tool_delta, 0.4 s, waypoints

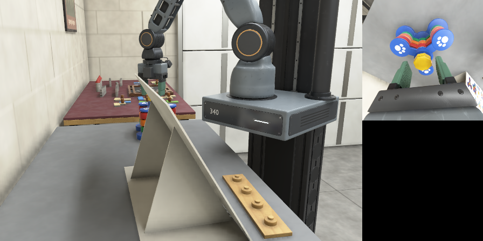R -104 198 1198, 0 100 0, 94 0 -35, 56. Base. Camera 360, 0 25 97, 100 1 0

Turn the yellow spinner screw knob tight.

R500501435500500500500 B500500500
